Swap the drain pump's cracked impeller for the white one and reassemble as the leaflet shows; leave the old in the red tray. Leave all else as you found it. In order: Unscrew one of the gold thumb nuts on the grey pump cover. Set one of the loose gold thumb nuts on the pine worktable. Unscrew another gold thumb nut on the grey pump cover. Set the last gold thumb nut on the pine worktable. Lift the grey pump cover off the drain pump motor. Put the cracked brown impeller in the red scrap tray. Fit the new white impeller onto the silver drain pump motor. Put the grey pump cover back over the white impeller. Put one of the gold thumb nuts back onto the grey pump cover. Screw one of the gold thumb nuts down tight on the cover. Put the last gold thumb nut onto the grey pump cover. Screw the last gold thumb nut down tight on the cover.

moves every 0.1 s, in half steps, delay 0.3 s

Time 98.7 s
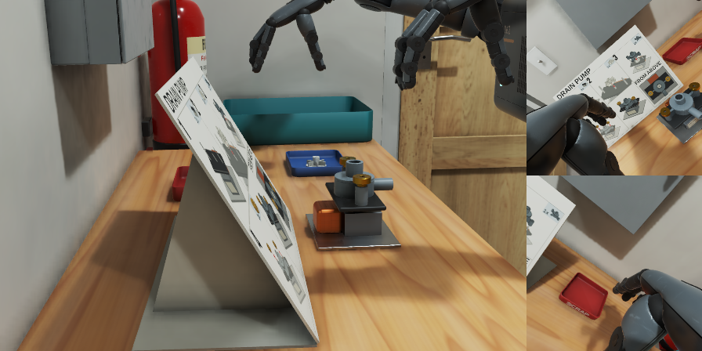C516 R511527541500600500400500502096t517487622i529606624m506607625r482607621e565492625 L556522434500600501600500498096t517513622i529394623m506393625r482393621e645534425

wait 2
Lr501511501
Lr504542495
Lr505562468
Lr503550450
Lr501523458
Lr500504480
Lr500501493
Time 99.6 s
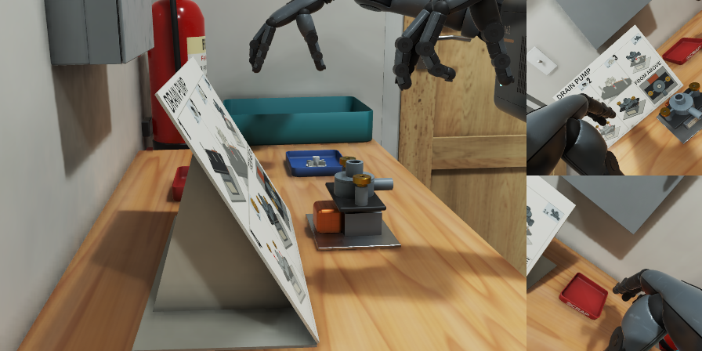C516 R511527541500600500400500502096t517487622i529606624m506607625r482607621e565492625 L556522434500600501600500498096t517513622i529394623m506393625r487450602e645534425

Lr500499495
B499500506
B495500521
L503500500 B491500540
R505498494 L507500495 B488499555
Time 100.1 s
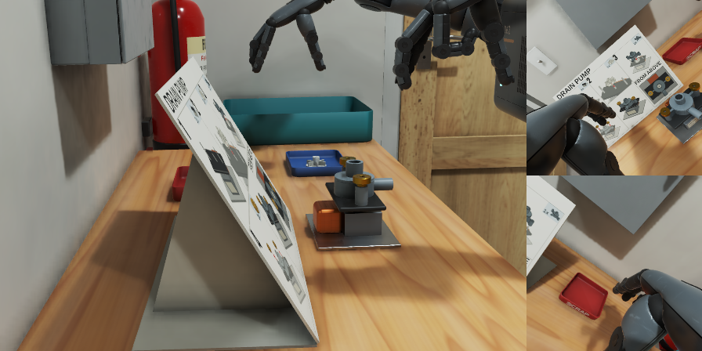C516 R511527541500600500400500502096t517487622i529606624m506607625r482607621e565492625 L556522434500600501600500498096t517513622i529394623m506393625r487460568e645534425

B486499559
L504500498 B487499552
L500498503 B491500537
B496500518
R493502505 L492500504
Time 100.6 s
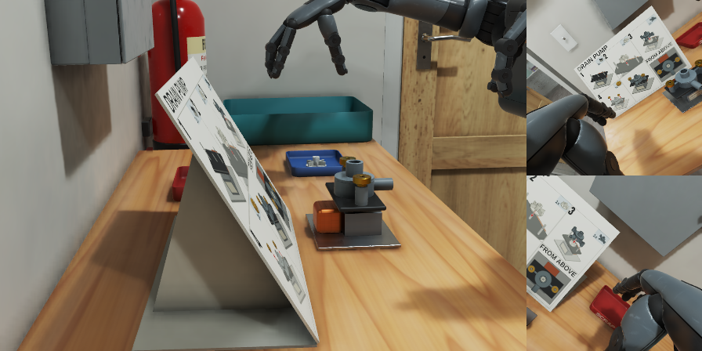C516 R520527517500600500401500486096t517487622i529606623m506607625r482607621e560492611 L583522419500600501599500515096t517513622i529394623m506393625r487460567e669535425

R495502503
hold
L502498501
hold
hold
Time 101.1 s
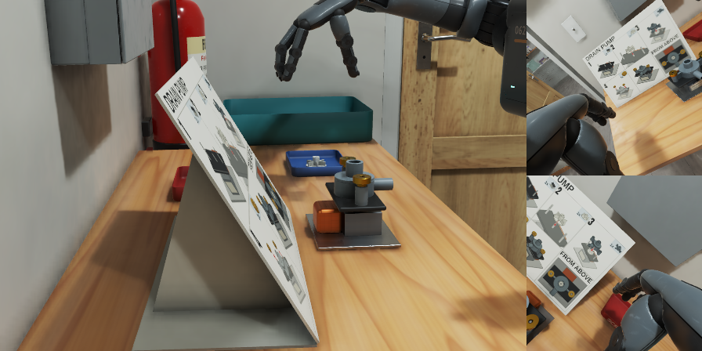C516 R523527511500600500402500481096t517487622i529606624m506607625r482607621e558492604 L590522416500600501598500519096t517513622i529394623m506393625r487460567e680535426

R499500502
hold
hold
R500500516 L491504508500502500500t500498501i500501501m500502500
R498500534 L476510520500506500500t500493502i499507501m500507500
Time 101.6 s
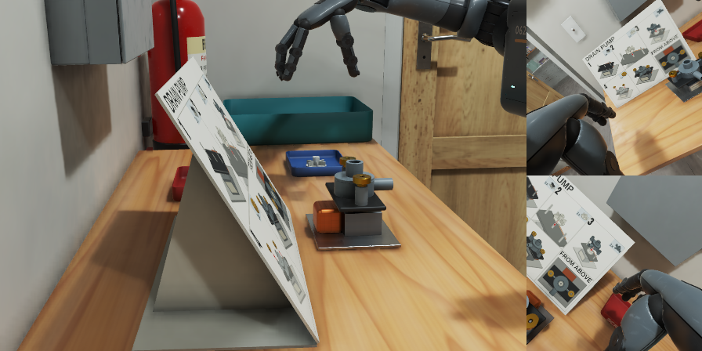C516 R523527512500600499402500481096t517487622i529606624m506607625r482607621e559492605 L590522416500600501598500519096t517513622i529394623m506393625r487460567e679534426

R495500560 L457518534500510500500t500489502i499511501m500512500
R496500581 L441526547500514500500t500490501i499514501m500512500
R496500600 L428532557500518500500t500488500i499512500m500512500
R496498610 L417536564499522502500t500490500i499511500m500512500
R495498614 L412538568499522502500t500490500i499510500m500512500
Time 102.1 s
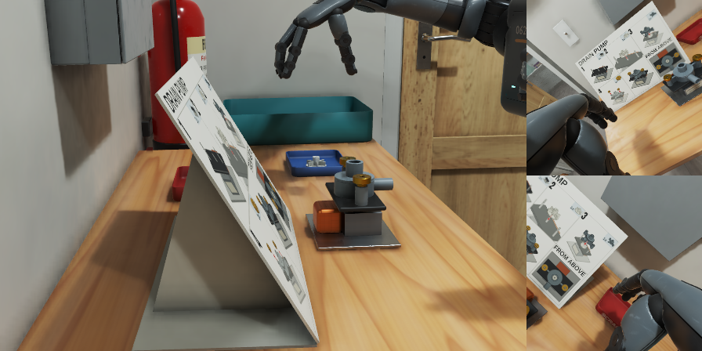C516 R523527521499600499402499481096t517487622i529606623m506607625r482607621e559492611 L584525421500600501599500514084t517504624i528404625m506403625r487460567e678533425

R495500617 L411540569499522502500t500489500i499511500m500512500
R495500614 L409540571500522503500t500490500i499506500m500510500
R496500607 L413538569500522503500t500491500i500505500m500505500
R497500577 L432528553500516503500t500498499i500504499m500503499
R498500547501500498500 L451520535500510503500t501481496i499514498m500511497r500500498e466434504
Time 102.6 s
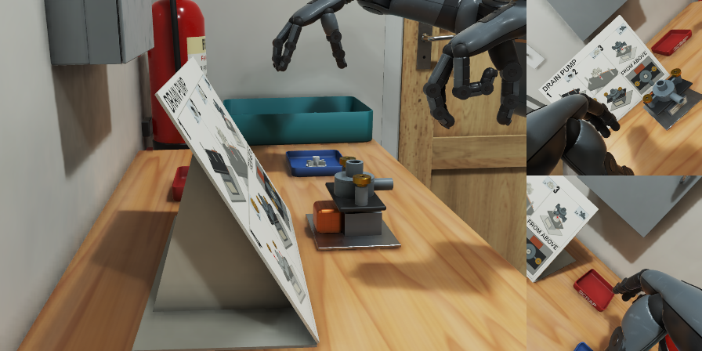C516 R522527551499600499402499481096t517487622i529606623m506607625r482607621e570494638 L561535439501600500600499494049t517488624i526422625m506422625r487460567e669521421

R500500531 L460518524502508504500t500498500i500501500m500501500r500500499e463488498
R499498527 L460518524503510503500t501487498i500505499m500506499r500500499e451538491
R499500527 L448524535502512501500t499507502i501494501m500495502r500500501e431570490
R498500524 L433530548502516501500t499506501
R498500519 L440534549502516501500
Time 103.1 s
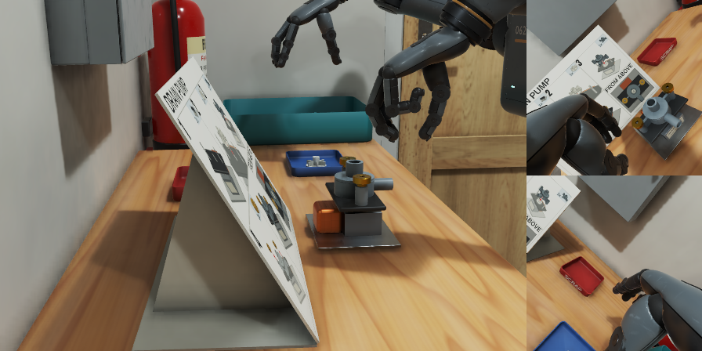C516 R522527567500600500402499481096t517487622i529606623m506607625r482607621e582494652 L547542451501600500598499481028t517475623i526430624m506430623r487460566e657504420

L463536529499510502500
L487526510499506502500
L500510500
hold
L501500498
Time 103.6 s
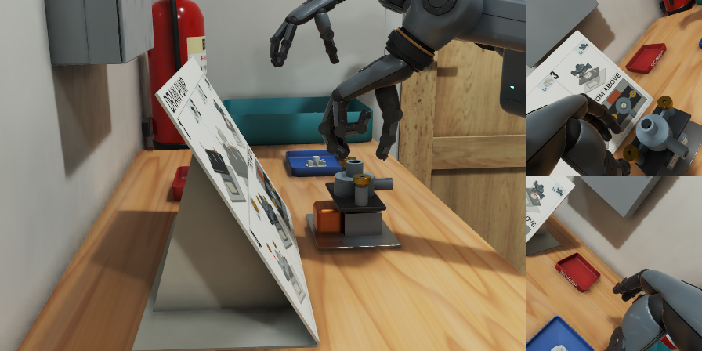C516 R521527572500600500402500481096t517487622i529606623m506607625r482607621e586494655 L534551462501600500595499469037t516480624i526426625m506426625r487460567e639520420

hold
R501500498
L500500500500508500500t500501500i500499500m500499500
L503504500500548500500
L503508500500590500500
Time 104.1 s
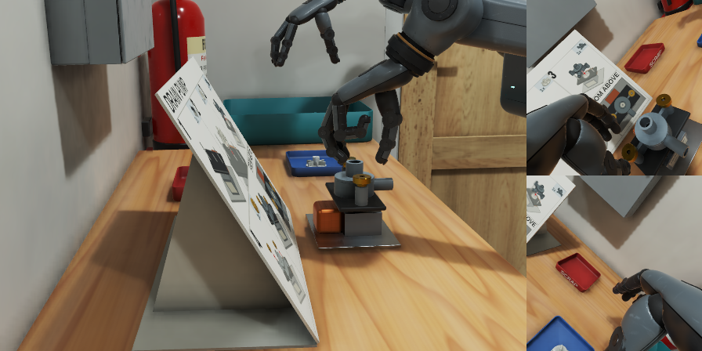C516 R522527572500600500402500481096t517487622i529606623m506607625r482607621e586494655 L534552461500600500595500469037t516480624i526426625m506426625r487460567e639521420

L502510504500610500500
L502508507502614501500
L503508505502616501500
L503508503500618500500
L500510503500618500500e396490549
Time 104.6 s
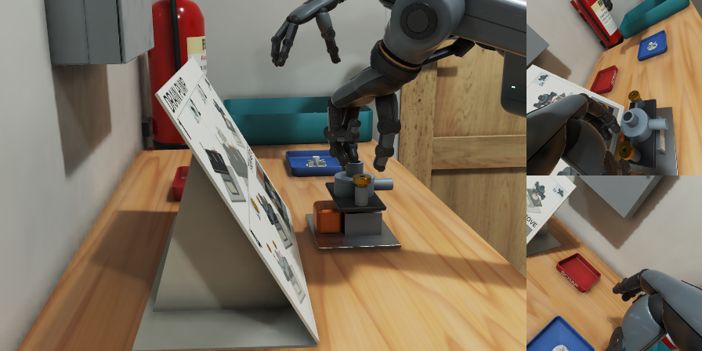C516 R522526571500600500402500481096t517487622i529606623m506607625r482607621e586494655 L534553462500600499557499418039t516481624i526425625m506425625r487460567e633525422

R499500502 L499510504501614498500e409454545
L499508502498600499500e429436537
L500504500497588500500e444440534
Re502500501 L500504503500582500500e454428535
L499506502500580500500e460410537
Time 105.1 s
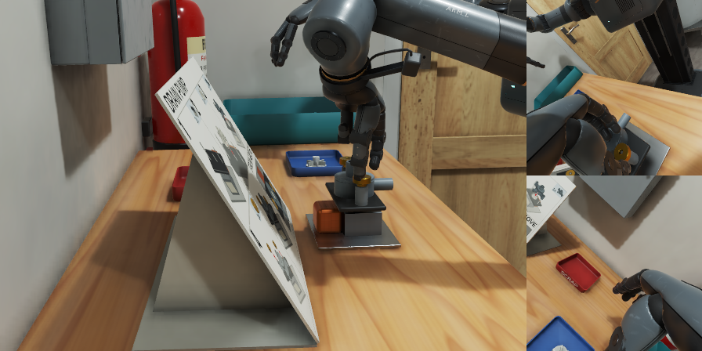C516 R522527572500600500402500481096t517487622i529606623m506607625r482607621e586494655 L535556462499600501456500410039t516481624i526425625m506425625r487460567e609524433

L498506499499580502500e466414539
L499506502499586502500
L499508502499598502500
R501500498 L500508500497592500500
L502506501497552500500
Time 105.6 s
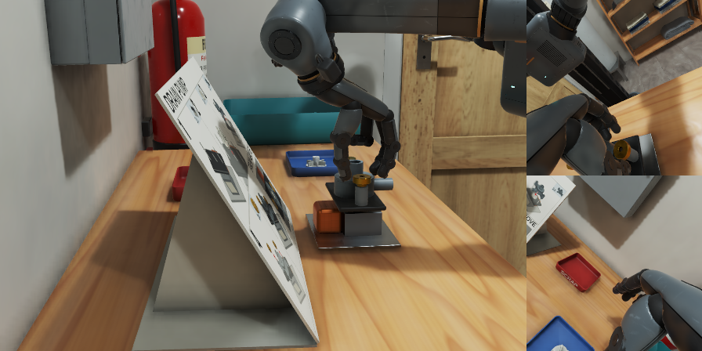C516 R522527572500600500402500481096t517487622i529606623m506607625r482607621e586494655 L534558462499600501406500466039t516481624i526425625m506425625r487460567e597504443

hold
L500502497500502500500
hold
hold
hold
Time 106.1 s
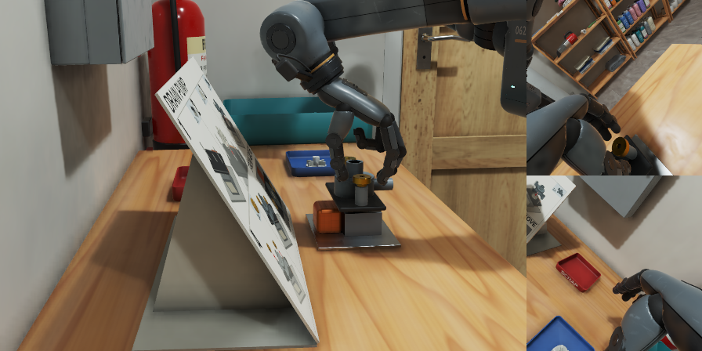C516 R522527572500600500402500481096t517487622i529606623m506607625r482607621e586494655 L534559462499600500401499517039t516481624i526425625m506425625r487460567e594496448

L501502498t500498500i500502500m500502500
L498504496t500492500i499508500m500508500e497488507
Lt500492500i499509500m500509500
Lt501494499i500503499m500503499
Lt500499500i500502500m500502500
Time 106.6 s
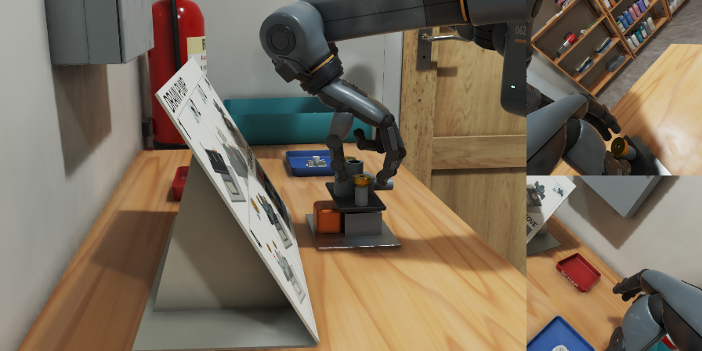C516 R522527572500600500402500481096t517487622i529606623m506607625r482607621e586494655 L534560461500600500401500517037t516480624i526426625m506427625r487460567e594496448

Lt500497500i500504500m500504500
L501500498i500504500
L501500498500492500500t500498499i500501499m500501499
L503500500500450500500t501492498i500503499m500503498r500500498
L503500500501406498500t502485496i500506498m500505497r500500497
L504498498501386498500t502483495i499508498m500506498r500500497
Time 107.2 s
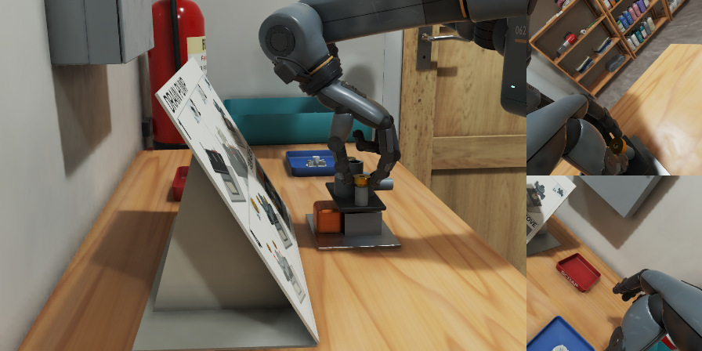C516 R522527572500600500402500481096t517487622i529606623m506607625r482607621e586494655 L534560461500600500401500517021t516472624i525435625m506436625r487460567e594495449

L506498499501380498500t503482494i499508497m500505498r500500497e540492460
L507498501501378498500t504483495i499508498r500500497
L506496502501378498500r500500497
L506496502503378500500t506482495r500500497e589476441
L507496503503380500500
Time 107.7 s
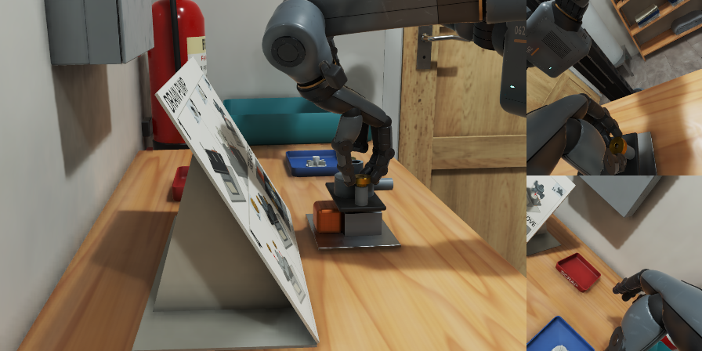C516 R521527572500600500402500481096t517487622i529606623m506607625r482607621e586494655 L534560461499600499419499442017t514471623i525436624m506439623r487460563e598496444

L506498505501378498500m500503499r500499497e604466458
L505498507501382498500e599466470
R502498504 L504498508502396501500e582468481
L502498510502412501500r500499499e564474490
L501500508502420501500e548476498
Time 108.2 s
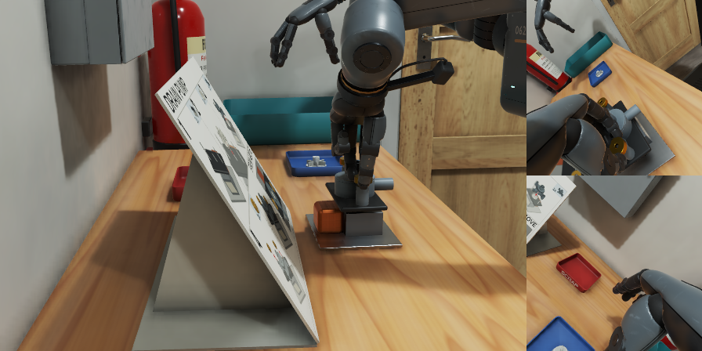C516 R522527571500600500402500481096t517487622i529606623m506607625r482607621e586494655 L534560461500600498518498402017t515471623i525436624m506439623r487459559e620489430

L500500510502426501500
L500500510502432501500
L497500510502436501500
L497500510500434503500e512518492
L495498509499426502500e503532487
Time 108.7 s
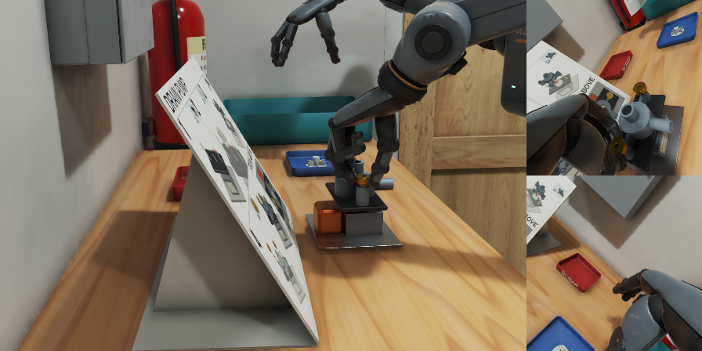C516 R522526571500600500402500481096t517487622i529606623m506607625r482607621e586494655 L535560461501600499584499447017t515471623i525436624m506439623r487458557e636482427

L494498508500418503500
L492500509500412503500
L492500509500398503500t507482495r500499500
L492500509500386500500
L492500509500380500500e395484544
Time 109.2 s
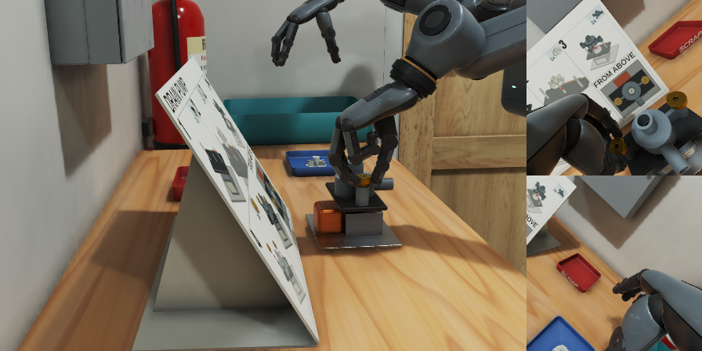C516 R522526571500600500402500481096t517487622i529606623m506607625r482607621e586494655 L535560462501600500600499510017t515471623i525436624m506440623r487458557e638486425

L492500509500380500500e393482555
L492500507498380499500e398488562
L493500505498380499500t503490497i499506499m500503499e407502561
R497502497 L495500503498380499500t500499500i500501500m500501500e419510558
L497502503500398497500t499502500i500500499m500499500e439502553
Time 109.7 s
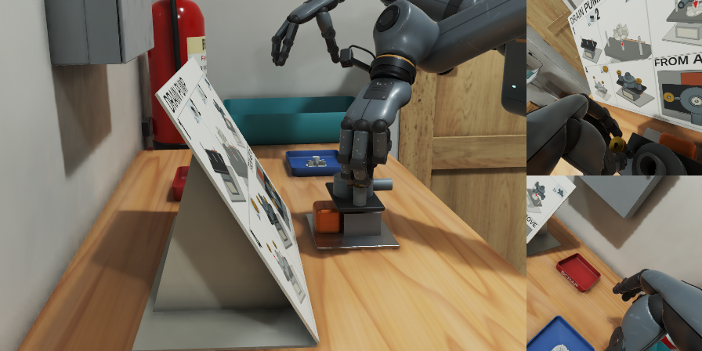C516 R522526572500600500402500481096t517487622i529606623m506607625r482607621e586494655 L534560461500600501542499591017t516470623i525435624m506438623r486457557e617483434

L497502503501444498500t500502500i500500499
L499500504500482500500t500503500i500499500m500499500e489490517
L500498503t500503500i500499500m500499499
R502498501 L500498503t500507500i501494500m500493500r500501503
Lt501506500i501494500m500492500r500502506
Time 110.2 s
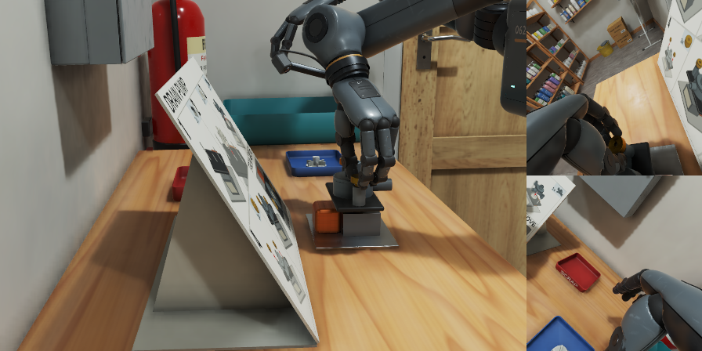C516 R521527572500600500402500481096t517487622i529606623m506607625r482607621e586493655 L533560461500600500454500589021t516471623i525433624m506436624r486457557e600484447

Lr500503507
Li500499500m500498501r500501506
Li500501500
L500498500500518500500r500500502
L498498499500564500500
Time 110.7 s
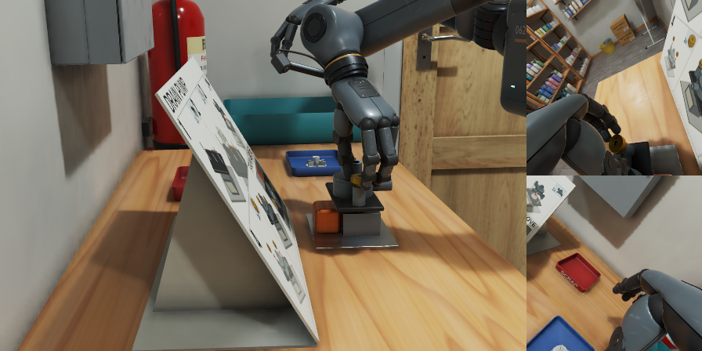C516 R522527572500600500402500481096t517487622i529606623m506607625r482607621e586493655 L533560462500600500453500588035t516479623i526426625m506428624r487459562e599482448

L498496499499602502500r500500501e558484457
L501494498499618502500r500500501
L502494501499622502500
L502496501499622502500e599508441
L502498501500620500500
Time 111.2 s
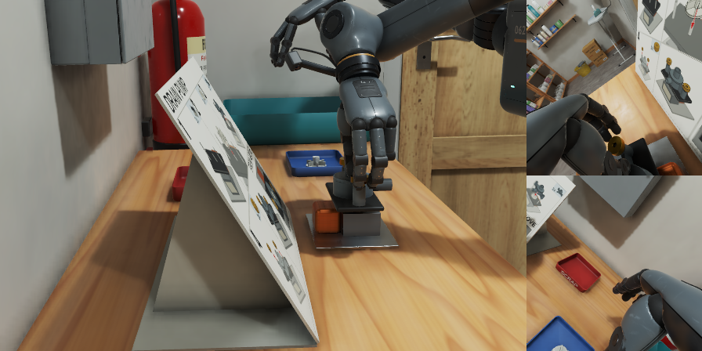C516 R522527572500600500402500481096t517487622i529606623m506607625r482607621e586494655 L533559461500600500493500600035t517479623i526427625m506427625r487460566e606481443

R500500503 L502498501502620501500
L503500500502616501500e588518468
R500500500 L504498498500602503500
L501498498500590503500
L501500498502582501500
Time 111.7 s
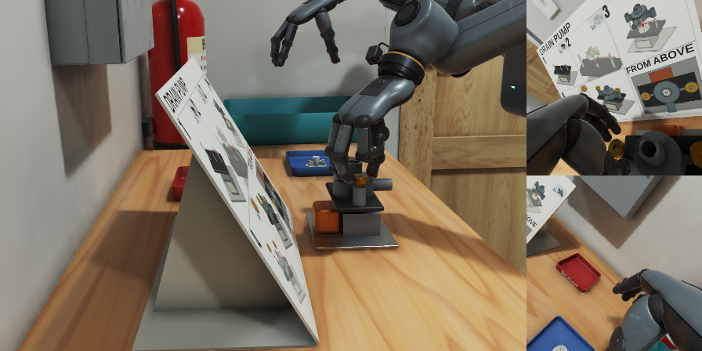C516 R522526572500600500402500481096t517487622i529606623m506607625r482607621e586494655 L534559463501600500587499550035t517479623i526427625m506428625r487460567e630484428

L501498498503574500500
R501500498 L503498497501570498500
L501498498500570500500
L501498498500574500500e470524496
L501498498500580500500e462540493
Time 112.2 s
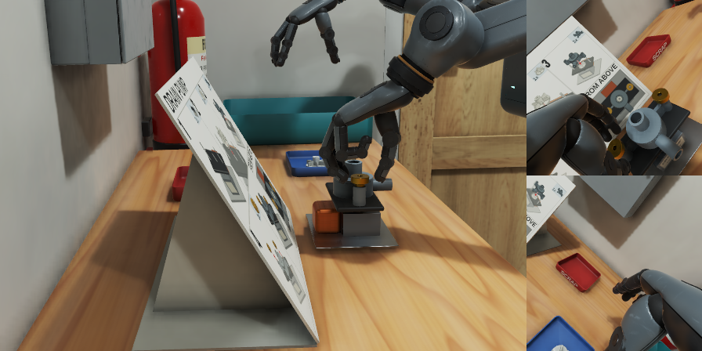C516 R522527572500600500402500481096t517487622i529606623m506607625r482607621e586494655 L535559462501600500595499470035t517479623i526427625m506428625r487460567e639485426

L504498498503586500500
L503498497503600500500
L500500497500614500500
L498502499500620500500
L500502497500622500500
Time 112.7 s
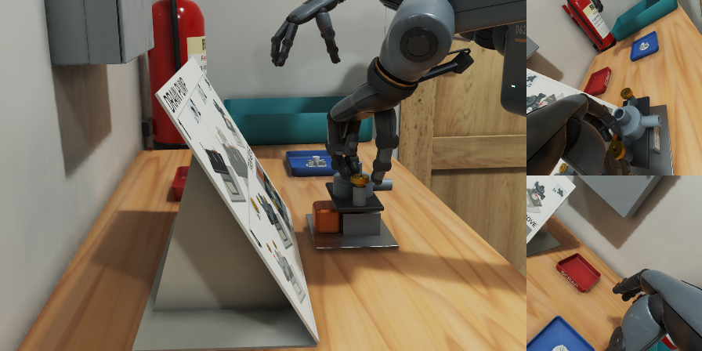C516 R522526571500600500402500481096t517487622i529606623m506607625r482607621e586493655 L535559461500600500553500415035t517479623i526427625m506428625r487460567e631491425

L503504497498622499500m500497500e402526557
L500506497497622497500e412510568
L498504496496620499500m500499500
L497504497496620499500t500498500i500503500m500502500e449500554
L498504499497620500500t500492500i499508500m500508500e465474546
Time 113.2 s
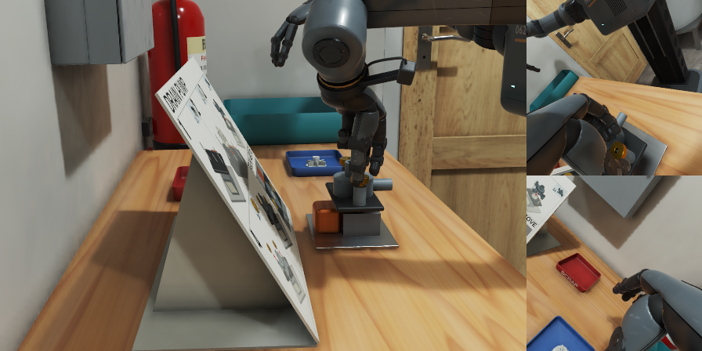C516 R522527571500600500402500481096t517487622i529606623m506607625r482607621e586493655 L535558461499600502450501414035t517479623i526427625m506428624r487460567e606499435

L497502497496612502500t500498500i500501500m500501500
L500500497494572501500t501492499i500503499m500503499r500500498
L501500498496528499500t501487497i500505498m500505498r500500497
Lt501482495i499509498m500508497r500500497
Lt501483495m500506498r500500497
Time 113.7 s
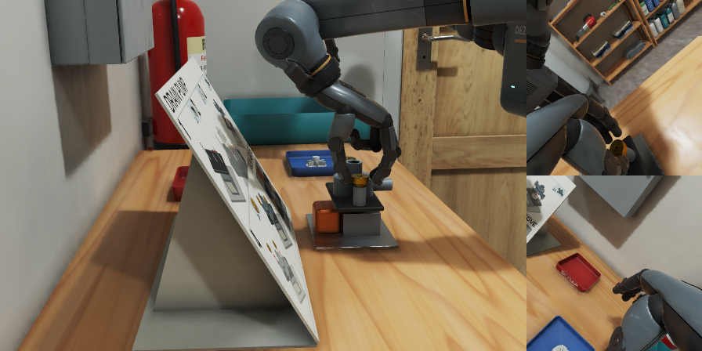C516 R522527572500600500402500481096t517487622i529606623m506607625r482607621e586494655 L534559460500600502400500505027t517475623i525432625m506432624r487460567e594496448

L504500498498490499500t501483495i500506499m500505499r500500497e500494503
L507498498498450499500r500500497
L507500498498406499500r500500497
L507500498498384499500t503483495r500500497e523500475
L506498499498378499500
